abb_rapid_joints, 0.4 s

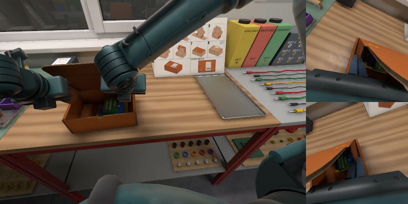R joints 133 12 -123 117 79 -65 119, 466 -45 935, 63 -10 -77, -22 -97 -6, 2. L joints 118 48 -112 124 65 -65 82, 496 155 935, 63 -8 -77, -5 -100 6, 2. Torso joints 276. Base. Camera 109 -24 1210, 70 -21 -68, -29 -96 0
T_ROB_R: MoveAbsJ [132.9,11.8,-123.0,116.9,79.3,-65.2,118.7], vmax, fine, tool0;
T_ROB_R: g_MoveTo 2.1;
T_ROB_L: MoveAbsJ [117.5,47.5,-112.2,123.7,65.5,-65.1,82.1], vmax, fine, tool0;
T_ROB_L: g_MoveTo 2.1;
Set_torso [275.7];
Set_base [0.0,0.0,0.0];

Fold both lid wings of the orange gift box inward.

T_ROB_R: MoveAbsJ [133.6,9.7,-125.7,121.6,71.3,-66.0,120.5], vmax, fine, tool0;
T_ROB_R: g_MoveTo 0.3;
T_ROB_L: MoveAbsJ [115.9,50.5,-115.2,128.7,53.3,-63.6,81.1], vmax, fine, tool0;
T_ROB_L: g_MoveTo 0.3;
Set_base [0.0,-0.1,0.0];
